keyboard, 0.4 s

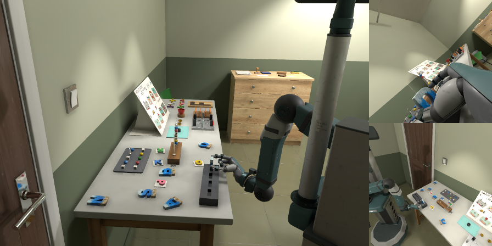R 135 569 1057, -98 -12 12, 14 -16 98, 36, tips 15 11 124, 15 80 126, 6 44 66. Base. Camera 635, 1 35 94, 100 -2 0

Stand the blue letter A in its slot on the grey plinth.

> d12 r2 s2 e1 x1 thumb 0 1 0 middle 0 0 4
